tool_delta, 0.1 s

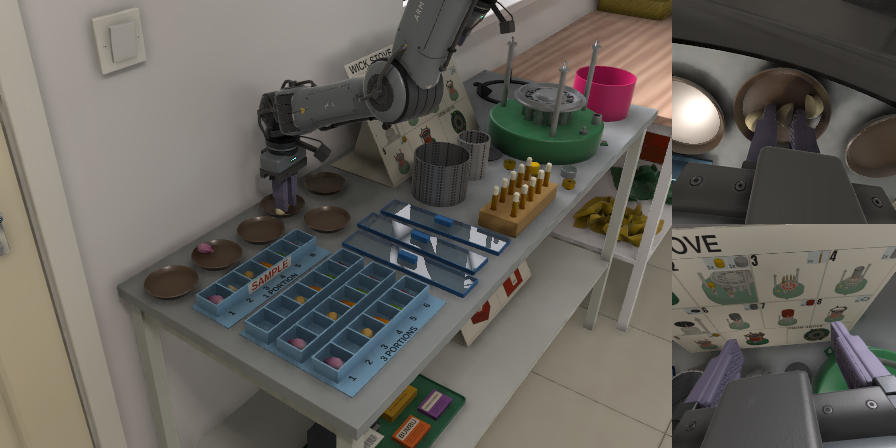R 253 483 1504, -34 87 35, 53 -12 84, 94. L -106 723 1228, 0 100 0, 55 0 83, 18. Base. Camera 739, 0 53 84, 100 0 0

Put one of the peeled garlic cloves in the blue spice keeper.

R500500500 L500500500500500500495 B500500500
